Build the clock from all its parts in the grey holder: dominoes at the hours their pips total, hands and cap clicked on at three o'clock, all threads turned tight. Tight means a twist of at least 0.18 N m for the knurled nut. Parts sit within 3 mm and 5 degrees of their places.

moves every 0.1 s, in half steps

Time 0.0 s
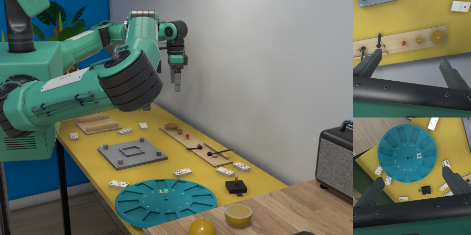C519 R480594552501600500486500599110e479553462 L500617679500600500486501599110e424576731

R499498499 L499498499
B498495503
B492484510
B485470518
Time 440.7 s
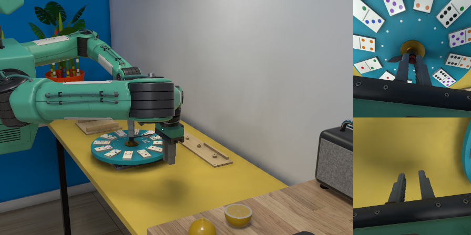C519 R496654584499600500452500587025e487573496 L460652640500600499501501600013e408581715

R499498501 L497518500
hold
hold
hold
L497508500
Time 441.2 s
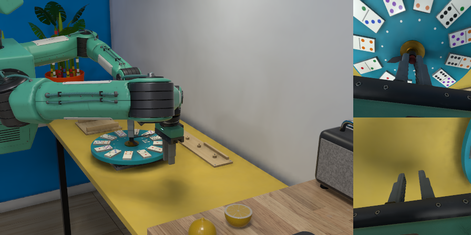C519 R496654584499600500452500587025e487573496 L460652640500600499501501600013e408582715

L497502500
L497498500
L497494500
hold
hold
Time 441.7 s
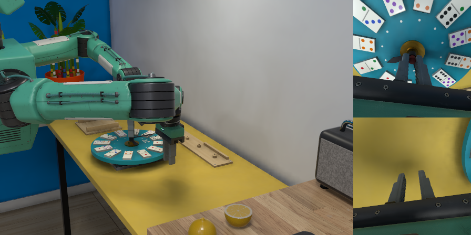C519 R497654585499600500452499587025e487573496 L460652640500600499501501600013e408582715

L497498500
hold
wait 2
L497498500500500500510
L497498500500500500509
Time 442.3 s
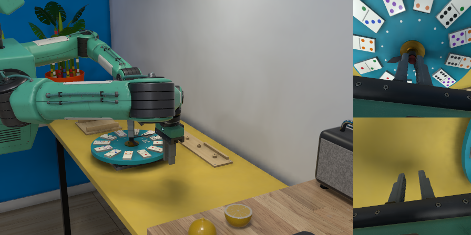C519 R496654585499600500452499587025e487573496 L460652640500600499501501600015e408582715

hold
hold
L499490501
L499470501
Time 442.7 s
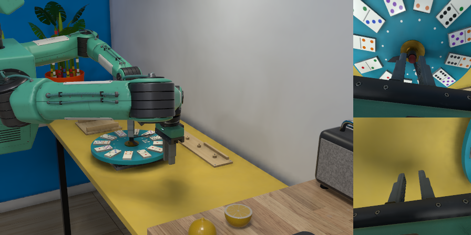C519 R496654585499600500452499587025e487573496 L460651640500600499501501600022e408581715

L493458513
L480462539
L467472566
L459484586
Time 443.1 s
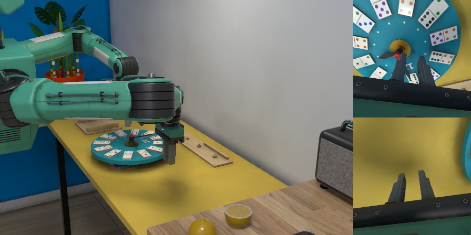C519 R496654585499600500452499587025e487573496 L456644649500600499501501600022e401578721

L457494594e421492557
L454498597e416494553
L454498597501500501500
L454498597
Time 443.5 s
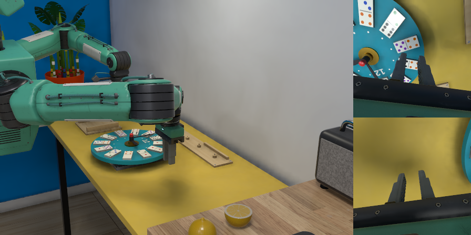C519 R496654585499600500452500587025e487574496 L447644670500600499501501600022e382577733

L455502596
L454508594
L457518591e417510529
L461530581e431512520
